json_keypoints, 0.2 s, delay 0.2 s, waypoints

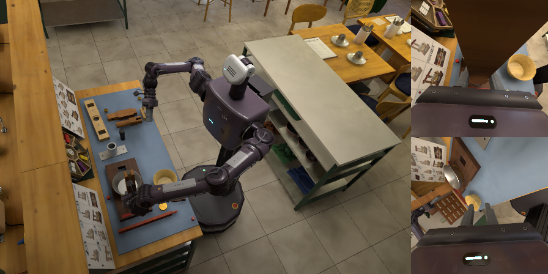R 312 -350 210, 41 58 -70, -64 -35 -68, 25. L 618 -17 204, -18 -69 -70, -97 26 0, 40. Base. Camera 867 583 1490, -46 -41 -79, -77 62 13
{"right": {"points": [262.7, -419.8, 293.4, 326.8, -341.8, 224.8, 298.1, -357.6, 194.5]}, "left": {"points": [639.8, 65.7, 288.8, 588.9, -8.8, 204.3, 646.7, -24.3, 204.4]}, "base": [0.0, 0.0, 0.000]}

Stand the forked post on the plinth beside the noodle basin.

{"right": {"points": [262.4, -420.2, 293.3, 326.5, -342.2, 224.7, 297.8, -358.0, 194.5]}, "left": {"points": [639.8, 66.2, 262.0, 593.3, -9.5, 177.5, 641.5, -22.3, 177.2]}, "base": [-0.4, -0.6, 0.000]}
